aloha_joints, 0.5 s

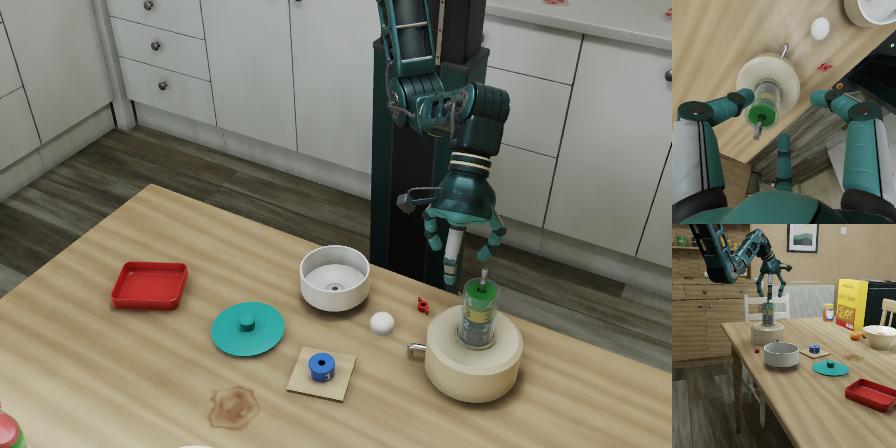R joints -51 24 100 -23 -90 -150, 404 332 235, 0 -1 -100, -97 -25 0, 73, tips 0 -47 152, 37 22 152, -37 22 153. Torso joints 766. Camera 1231 670 1009, -64 -44 -63, -56 83 -1
[-0.892, 0.413, 1.740, -0.397, -1.568, -2.622, 0.49, 0.000, -0.047, 0.152, 0.037, 0.022, 0.152, -0.037, 0.022, 0.153, 0.766]

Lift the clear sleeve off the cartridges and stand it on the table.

[-0.943, 0.545, 1.614, -0.370, -1.560, -2.650, 0.49, 0.000, -0.045, 0.152, 0.038, 0.022, 0.152, -0.038, 0.022, 0.153, 0.766]
